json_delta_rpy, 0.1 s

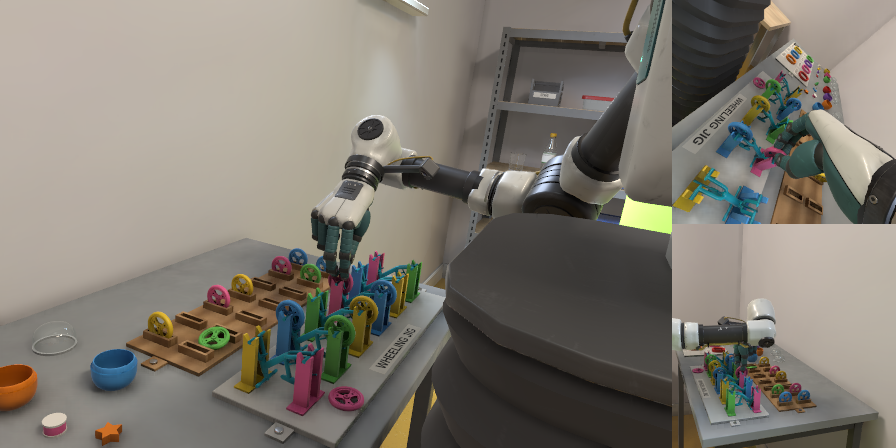R 395 -293 87, 1 6 -100, -3 100 6, 1, tips 15 39 124, 24 55 125, 7 55 124, -10 43 56, -22 42 51. Base. Camera 93 384 359, 41 -87 -26, -89 -45 10

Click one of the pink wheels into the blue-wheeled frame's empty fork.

{"arm": {"position": {"x": 0.7, "y": -0.2, "z": 5.8}, "rotation": {"roll": 0.1, "pitch": 0.1, "yaw": 0.0}, "grip": 0.00}}
